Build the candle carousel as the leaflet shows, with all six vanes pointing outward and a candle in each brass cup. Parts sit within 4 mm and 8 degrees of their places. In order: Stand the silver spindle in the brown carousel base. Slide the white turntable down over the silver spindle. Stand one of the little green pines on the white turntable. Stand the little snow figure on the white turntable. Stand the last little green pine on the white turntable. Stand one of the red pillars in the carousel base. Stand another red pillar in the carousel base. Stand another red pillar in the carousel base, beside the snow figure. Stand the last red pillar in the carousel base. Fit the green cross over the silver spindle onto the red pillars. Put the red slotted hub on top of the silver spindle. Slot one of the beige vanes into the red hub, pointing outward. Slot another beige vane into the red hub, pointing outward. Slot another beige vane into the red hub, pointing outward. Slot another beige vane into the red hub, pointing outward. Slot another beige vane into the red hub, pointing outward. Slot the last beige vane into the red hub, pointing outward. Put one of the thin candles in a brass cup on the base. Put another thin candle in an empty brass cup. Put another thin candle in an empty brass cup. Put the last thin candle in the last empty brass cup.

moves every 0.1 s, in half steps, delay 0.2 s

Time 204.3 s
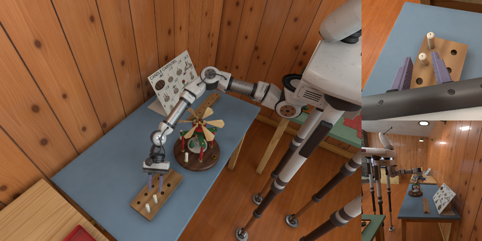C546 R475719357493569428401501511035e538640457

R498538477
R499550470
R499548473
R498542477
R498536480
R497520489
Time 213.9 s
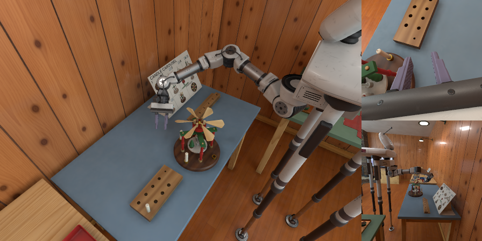C546 R475699425493568427400501510034e562633490

R464522372
R470522369
R480522368
R485524368
R494526368
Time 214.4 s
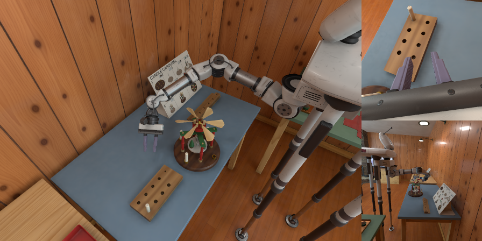C546 R466705389493569427400501510034e547636473

R499528368
R506530373
R510532380
R513534397
R512532417
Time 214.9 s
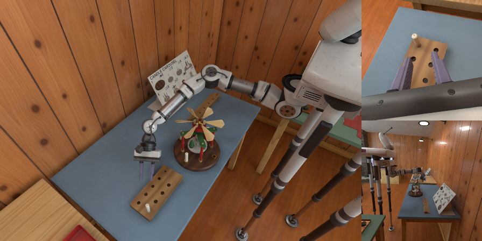C546 R466712361493569428401501510034e537640454

R507532446
R504530469
R499520487
R500508494
hold
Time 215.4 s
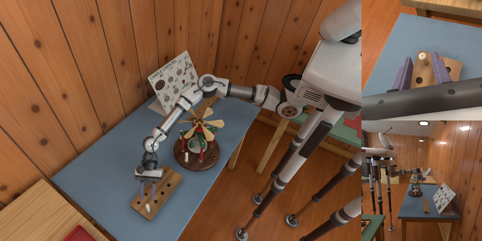C546 R468719347493569428401501510034e534644445

hold
R499520490
R498538480
R498552472
R496548473
R498542477
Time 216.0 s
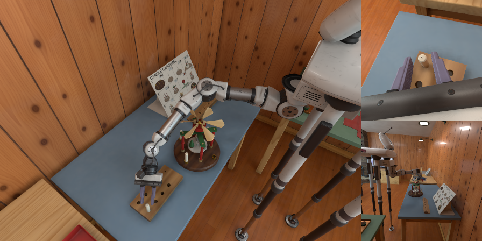C546 R467725344493569428401501510034e533648442

R499534482
R500522489
hold
hold
R500498500501500499466
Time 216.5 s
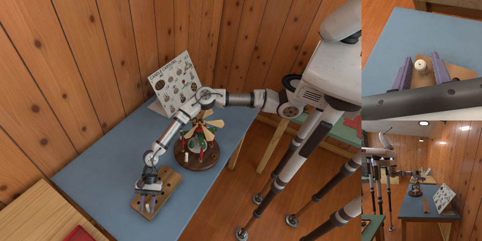C546 R467733340493569428401501511034e532654437

hold
R500500500500500500500
hold
hold
hold
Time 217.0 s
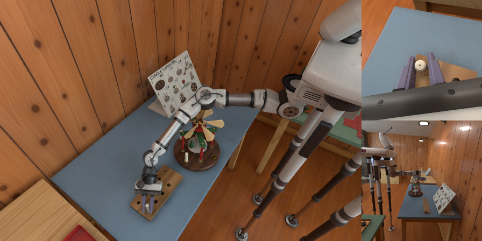C546 R467732340493569428401501511015e532654437

R500498500
R500486500
R500472500
R500460500
R500454500
R500458500
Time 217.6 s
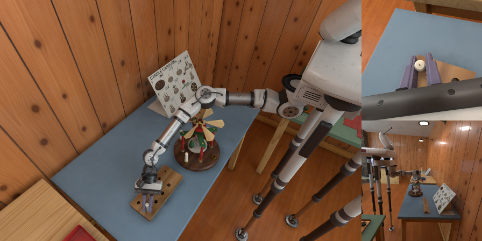C546 R467728340493569428401501511015e532650438

R500468500
R500484500
hold
hold
hold
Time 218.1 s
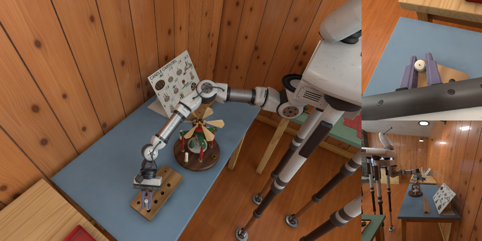C546 R467721340493569428401501510015e532646439

R524494513500486500500
R549488528500468500500
R572486544500450500500
R585490549500436500500
R591494552499426499500
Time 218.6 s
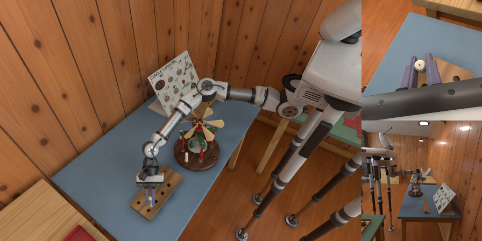C546 R477719346510569428401500487015e533646444

R588496555500420497500
R585498555501418499500
R581498553500416500500
R576498552500416500500
R571498554501418499500
